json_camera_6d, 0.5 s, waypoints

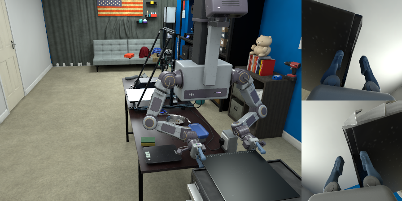R 244 291 1091, 18 54 -82, -4 84 55, 40. L 548 273 1143, 17 55 -82, 5 -84 -55, 40. Base. Camera 858, 1 -93 -38
{"right": {"position": [0.244, 0.291, 1.091], "rotation": [-0.984, 0.062, -0.169, -0.041, 0.837, 0.546], "gripper": 0.040}, "left": {"position": [0.548, 0.273, 1.143], "rotation": [0.984, -0.056, 0.169, 0.047, -0.836, -0.547], "gripper": 0.040}, "base": [0.000, 0.000, 0.000]}

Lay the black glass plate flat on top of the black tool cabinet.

{"right": {"position": [0.203, 0.277, 1.082], "rotation": [-0.803, -0.068, -0.592, -0.450, 0.722, 0.526], "gripper": 0.040}, "left": {"position": [0.588, 0.255, 1.148], "rotation": [0.939, -0.175, -0.296, -0.333, -0.676, -0.657], "gripper": 0.040}, "base": [0.000, 0.000, 0.000]}
